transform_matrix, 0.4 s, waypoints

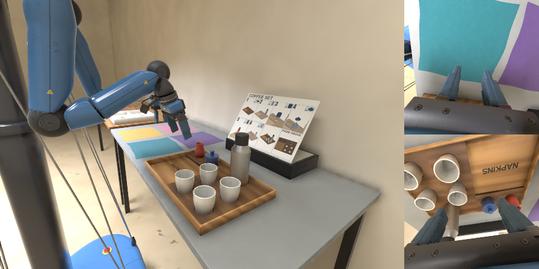R 373 -224 1028, 34 0 -94, 0 100 0, 94. L 470 225 968, 0 0 -100, 100 0 0, 40. Base. Camera 61 -842 1233, 53 80 -30, 84 -55 2
right matrix: -0.940 -0.002 0.340 0.373 -0.003 1.000 -0.003 -0.224 -0.340 -0.004 -0.940 1.028; gripper: 0.094
left matrix: 0.001 1.000 0.001 0.470 1.000 -0.001 0.001 0.225 0.001 0.001 -1.000 0.968; gripper: 0.040
base: 0.000 0.000 0.000

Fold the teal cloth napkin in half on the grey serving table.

right matrix: -0.938 0.000 0.348 0.373 0.000 1.000 0.001 -0.225 -0.348 0.001 -0.938 1.028
left matrix: 0.000 1.000 -0.003 0.470 1.000 0.000 -0.002 0.224 -0.002 -0.003 -1.000 0.968
base: -0.023 0.078 0.000
